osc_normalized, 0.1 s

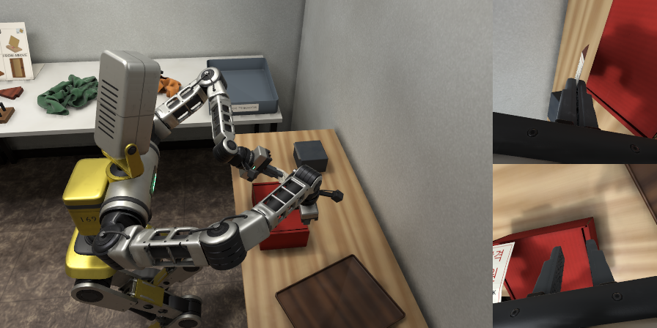R 562 -73 152, 13 21 -97, 3 -98 -21, 30. L 496 77 185, 82 4 -57, -57 -3 -82, 0. Base. Camera 328 -752 993, 6 74 -67, 100 -7 1

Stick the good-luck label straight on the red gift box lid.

[0.000, 0.000, 0.000, 0.000, 0.000, 0.000, 0.46, -0.032, -0.095, -0.003, 0.000, 0.000, 0.000, 1.00, 0.000, 0.000, 0.000]
